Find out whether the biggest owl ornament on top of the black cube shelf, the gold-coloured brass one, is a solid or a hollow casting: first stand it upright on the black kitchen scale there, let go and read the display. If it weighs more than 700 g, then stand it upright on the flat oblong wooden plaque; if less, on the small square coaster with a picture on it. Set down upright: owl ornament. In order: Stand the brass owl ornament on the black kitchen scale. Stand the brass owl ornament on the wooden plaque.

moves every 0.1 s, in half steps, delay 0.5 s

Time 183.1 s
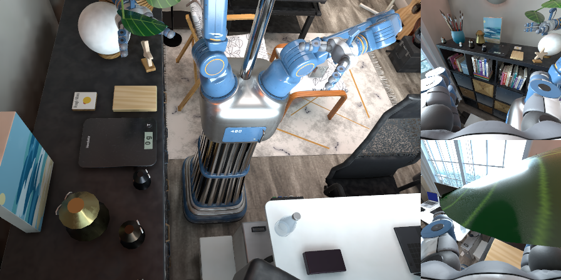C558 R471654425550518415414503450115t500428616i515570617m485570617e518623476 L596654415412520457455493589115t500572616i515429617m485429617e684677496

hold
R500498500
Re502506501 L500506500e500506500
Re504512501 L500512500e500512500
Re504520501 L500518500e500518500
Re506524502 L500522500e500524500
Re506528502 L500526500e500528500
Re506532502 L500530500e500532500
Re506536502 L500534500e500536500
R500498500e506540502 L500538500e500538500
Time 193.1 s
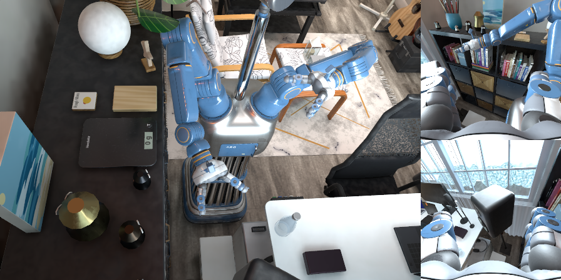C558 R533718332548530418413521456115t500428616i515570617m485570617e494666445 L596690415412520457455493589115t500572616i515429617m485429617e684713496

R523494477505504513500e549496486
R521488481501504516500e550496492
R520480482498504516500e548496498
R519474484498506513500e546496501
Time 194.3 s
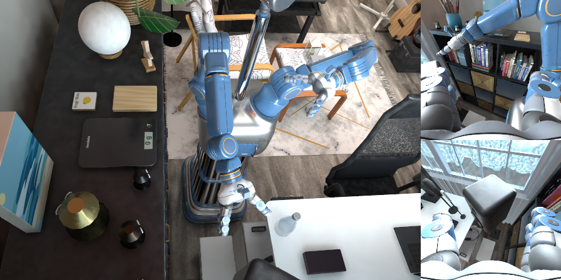C558 R549714317534551421407504463115t500428616i515570617m485570617e523665434 L596690415412520457455493589115t500572616i515429617m485429617e684713496

R500500500
hold
hold
R500498500 L500498500
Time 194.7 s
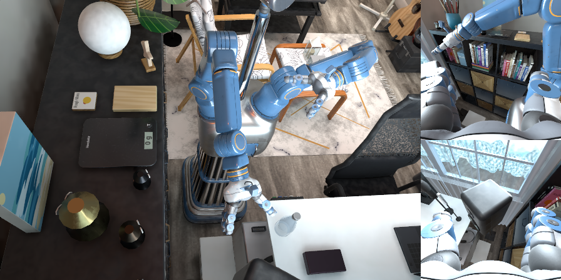C558 R550710316530550419407499464115t500428616i515570617m485570617e526664435 L597690415412520457455493589115t500572616i515429617m485429617e684713496

R499490502e498490499 L500490500e500490500
R499478502e498476499 L499478502e500478500
R500464500e498464499 L499466502e500464500
R500456500e500460500 L499456502e500456500
R500446500e505458503 L500446500e498452499
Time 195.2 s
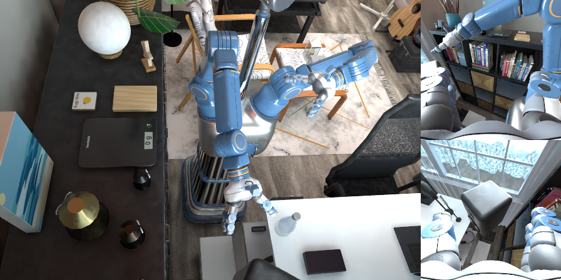C558 R551710316530550419407499464115t500428616i515570617m485570617e526664435 L596690415412520457455493589115t500572616i515429617m485429617e684713496

R499450502e505458503 L500450500e498454499
R499458502e502458501 L500458500e500458500
R500462500e498460499 L500460500e500460500
R500460500e498460499 L500460500e500462500
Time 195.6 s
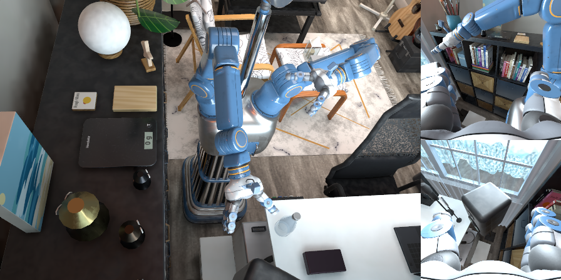C558 R551704316530549419407499464115t500428616i515570617m485570617e526657435 L596684415412520457455493589115t500572616i515429617m485429617e684706496

R500460500e500460500 L500460500e500462500
R502460501e500460500 L499462502e500462500
R500460503e500460500 L500460503e500460500
R499460502e500460500 L502460501e500460500
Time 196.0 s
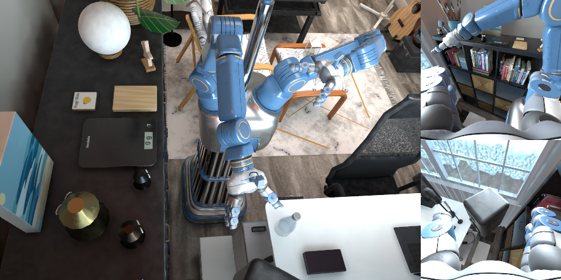C558 R550694316531549419407499464115t500428616i515570617m485570617e527650436 L596675415412520457455493589115t500572616i515429617m485429617e684698496

R500460500e500460500 L500460500e500460500
R500460500e498460499 L500460500e500460500
R500466500e497460498 L500466500e502464501
R500478500e495468497 L499478502e502474501
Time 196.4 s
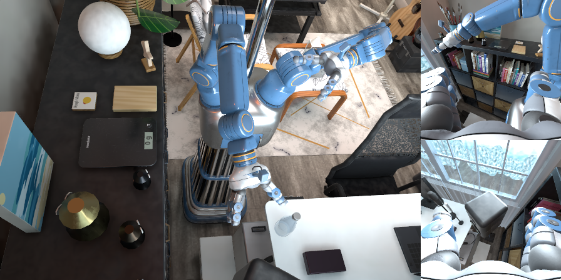C558 R551686316530550419407499464115t500428616i515570617m485570617e527642436 L596666415412520457455493589115t500572616i515429617m485429617e684690495

Re497484498 L499492502
hold
hold
hold
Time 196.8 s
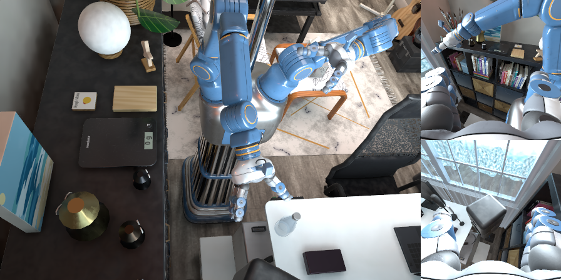C558 R551677316530550419407499464115t500428616i515570617m485570617e527633436 L596657415412520457455493589115t500572616i515429617m485429617e684681496

hold
R481494506502504501500t500502500i500497500m500497500
R460492511504510501500t500505500i500495500m500495500
R438488515506516499500t500505500
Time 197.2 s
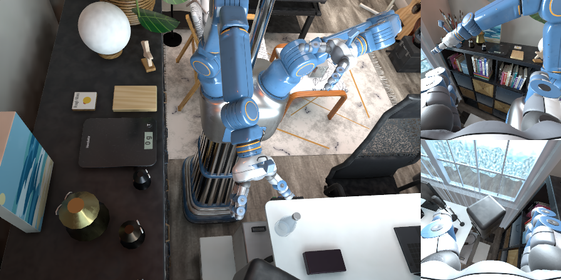C558 R550674316530550419407499464115t500428616i515570617m485570617e526628435 L596655415412520457455493589115t500572616i515429617m485429617e684677496

R421484517506520499500t500504500i500496500m500496500
R409482521508522499500t500503501i500498500m500498500
R403482519510524500500t500513503i500490502m500490502
R403482519510526500500t500502500i500499500m500499500
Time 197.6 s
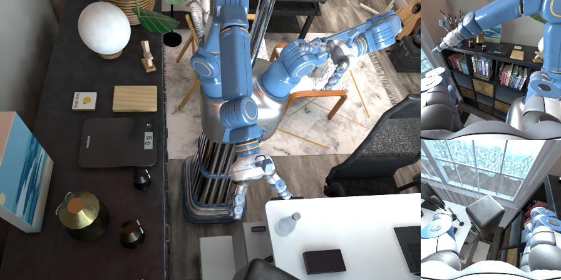C558 R548674317528550418406499466115t500429616i515569618m485569618e526628436 L596655415412520457455493589115t500572616i515429617m485429617e684677496

R404482520508526499500t500510502i500492502m500492502
R404482520508524499500t500496498i500502499m500502499
R402482521509524501500t500503500i500497500m500497500
R402482521509526501500t500495498i500504498m500504498
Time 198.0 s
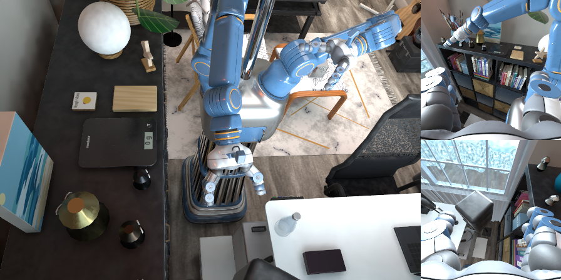C558 R530670321516555418402501481107t500435617i515564618m485564618e527627441 L596655415412520457455493589115t500572616i515429617m485429617e684677496

R404482520508526499500
R404480520508524499500
R403482519510524500500
R402484516510524500500
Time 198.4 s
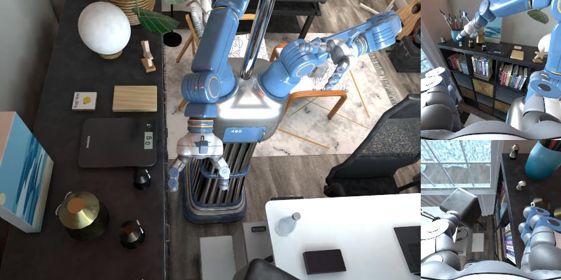C558 R509667325502560420400503500096t500440618i515559619m485559619e528626443 L596655415412520457455493589115t500572616i515429617m485429617e684677496

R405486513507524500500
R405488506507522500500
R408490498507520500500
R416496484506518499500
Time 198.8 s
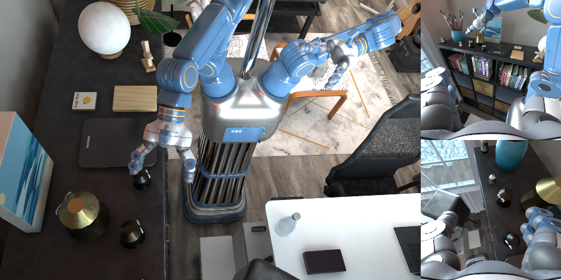C558 R487662330487565425402502519102t500437616i515562617m485562617e529627440 L596655415412520457455493589115t500572616i515429617m485429617e684677496

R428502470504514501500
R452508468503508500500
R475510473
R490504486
